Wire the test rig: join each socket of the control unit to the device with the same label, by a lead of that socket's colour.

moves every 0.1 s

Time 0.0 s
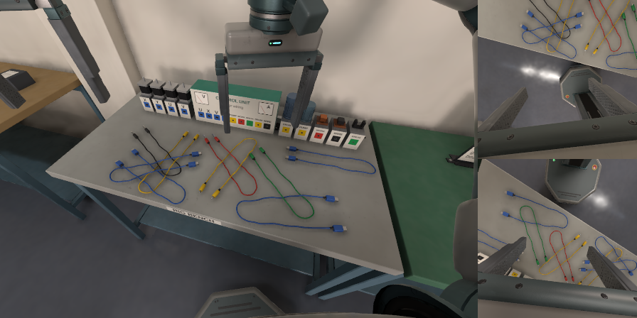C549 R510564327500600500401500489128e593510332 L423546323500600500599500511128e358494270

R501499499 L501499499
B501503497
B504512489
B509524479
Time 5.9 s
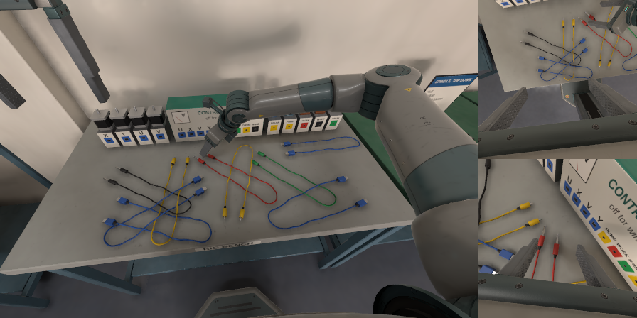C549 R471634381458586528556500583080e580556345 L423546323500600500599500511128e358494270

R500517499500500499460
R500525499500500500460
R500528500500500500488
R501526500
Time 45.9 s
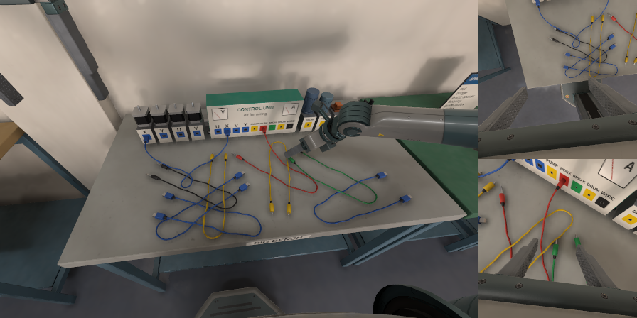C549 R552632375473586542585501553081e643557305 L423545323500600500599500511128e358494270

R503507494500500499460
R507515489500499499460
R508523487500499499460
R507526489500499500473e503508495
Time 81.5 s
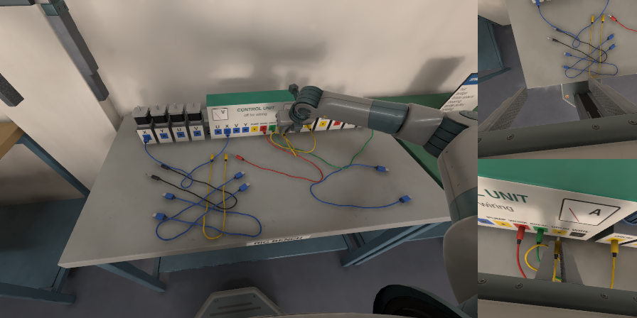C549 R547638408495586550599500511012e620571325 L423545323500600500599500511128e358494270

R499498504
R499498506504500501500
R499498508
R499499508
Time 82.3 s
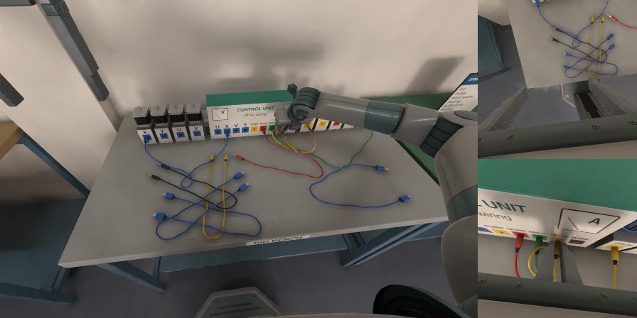C549 R546638414494584554599500510012e618572327 L423545323500600500599500511128e358494271

R498497516
R499498513
R500498506
R501499498
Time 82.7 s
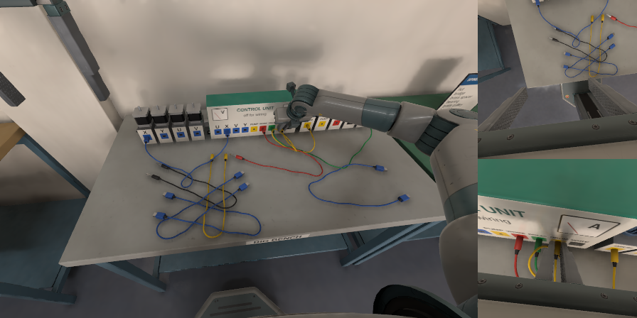C548 R546638415495585552599500510012e617572329 L423545324500600500599500511128e358494272

R501499497
R500499497
hold
hold
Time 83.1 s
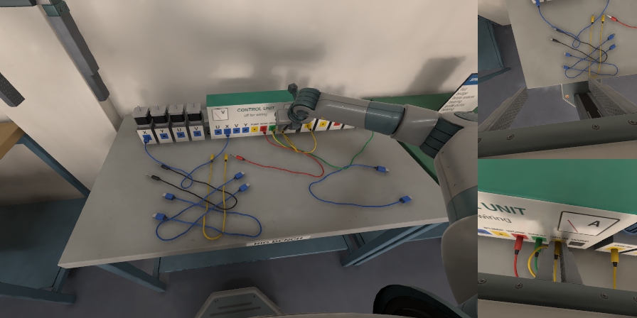C549 R547638413494583555600500510012e619572326 L423545323500600500599500511128e358494270

hold
hold
R500499498500500500510
hold
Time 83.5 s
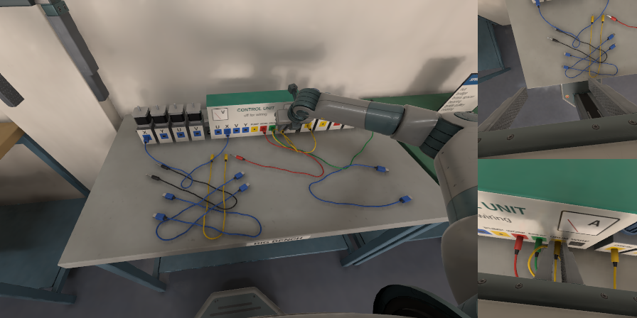C549 R547638413494583555600500510023e619572326 L423545323500600500599500511128e358494270

hold
hold
R500493495499500500500
R501481489497500500500
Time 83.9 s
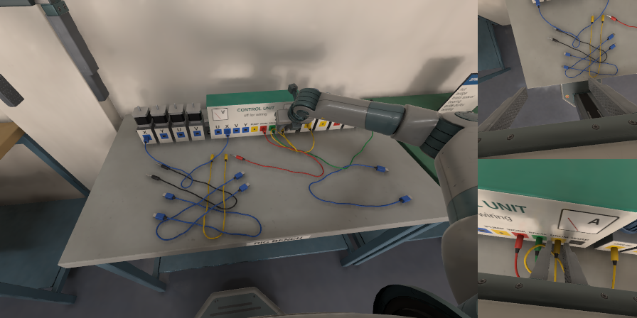C549 R547637412495584555600500510022e619572326 L423545323500600500599500511128e358494270

R494472480496495499500
R480471471495486499500
R461478464496476499500e500485503
R446488460497467499500e494490506
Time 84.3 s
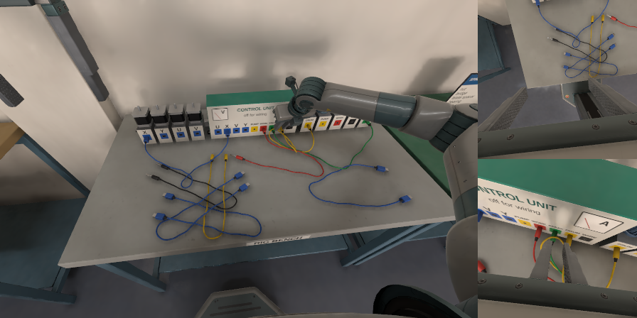C549 R539628403486586549596500527022e621567326 L423545323500600500599500511128e358494270

R437496459498461499500e490495508
R432500459499458500500e486500510
R432503458500458501500e481504512
R433506457500459501500e477505514
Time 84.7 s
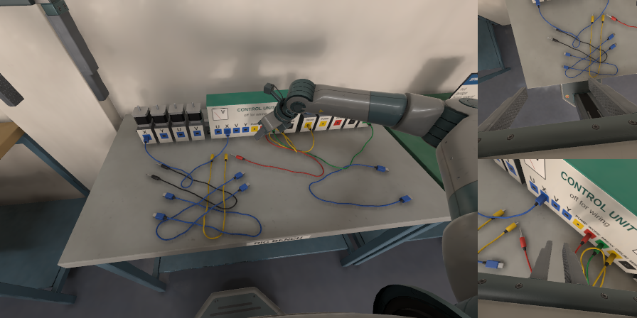C549 R516629390466587536572499569022e617566329 L423545323500600500599500511128e358494270

R441509459500464501540
R453511466500472500540
R469510476500482500540
R484506486499491500519
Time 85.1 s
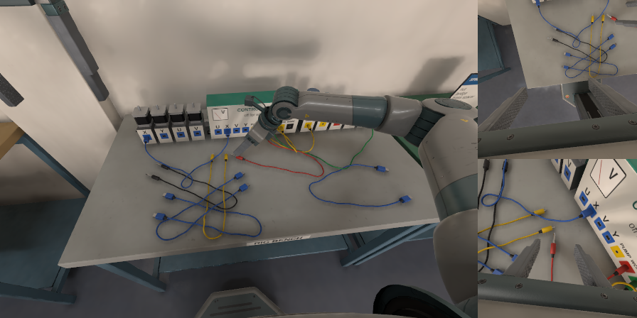C549 R501632380457587525549499587071e610568333 L423545323500600500599500511128e358494270

hold
R499500497500499501500
hold
hold
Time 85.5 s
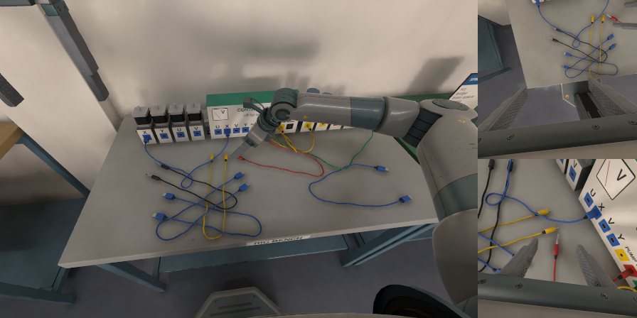C549 R500633378456587523546500589080e609569333 L423545323500600500599500511128e358494270

hold
hold
R501508500500499500460
R501517500499497500460
R501525500499497500462
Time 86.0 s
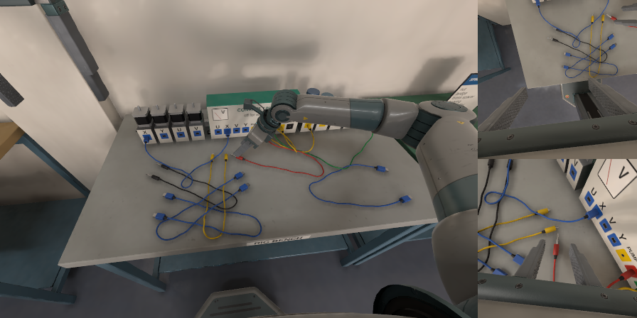C549 R500635379455587523545500589040e609570333 L423545323500600500599500511128e358494270

R500527500500497500500
R500526499
R500521499
R501514498500500500500
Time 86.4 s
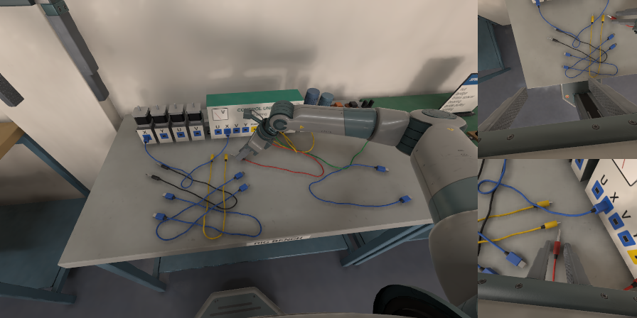C549 R500644378455587521543500590028e608575332 L423545323500600500599500511128e358494270

R501506499500500500472
hold
hold
hold
R500498499
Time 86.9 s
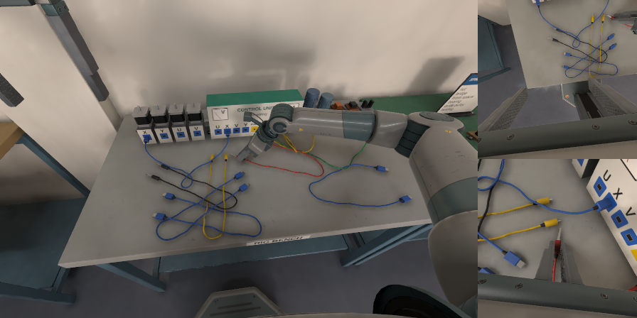C549 R500646379455587521542500591012e608576332 L423545323500600500599500511128e358494270

R500486499e499490503
R502471500500501500500
R514457502500505500500
R528453503500510500500
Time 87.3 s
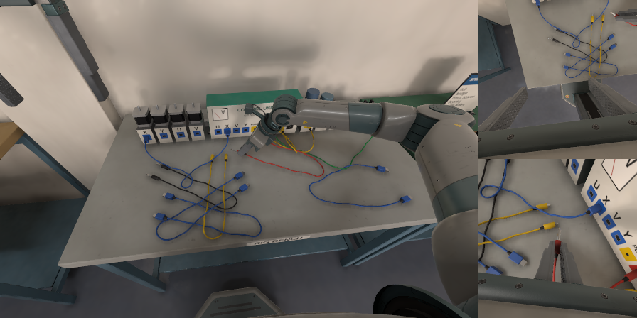C549 R502636379456587522545500589012e610571332 L423545323500600500599500511128e358494270

R547461506500516500500
R563472508500521500500
R572481510500524500500e546485469
R576485510500525500500
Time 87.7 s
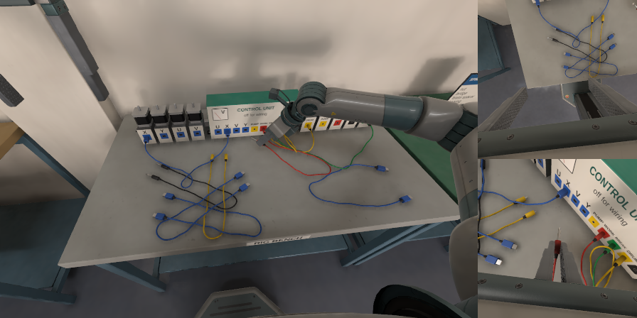C549 R519627382461587531563500578012e623565324 L423545323500600500599500511128e358494270

R577488510500525499500
R576489511500525499500
R576493513500523499500
R575497515500521500500e529494468
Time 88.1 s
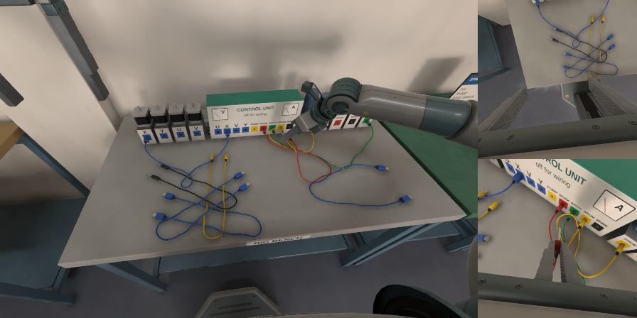C549 R549624386473587542584500554012e636562312 L423545323500600500599500511128e358494270

R576501517500518500500e526495469
R575504519500516500500e523496471
R575506520500515499500e519499474
R574507521500515499500e515498479
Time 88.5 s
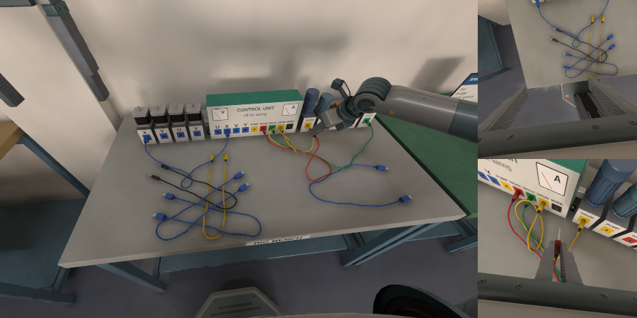C549 R574626393481587546593501537012e645561301 L423545323500600500599500511128e358494270

R574508520500515499500
R573508520501514499500
R573507520501514500500
R570508521501513500500
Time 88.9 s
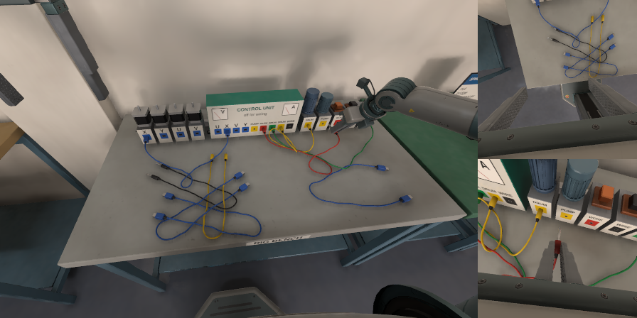C549 R596628399488587548597500523012e649560295 L423545323500600500599500511128e358494270

R559512523500512500500
R544517523500509499500
R524521523
R509520520501503499500e488508518
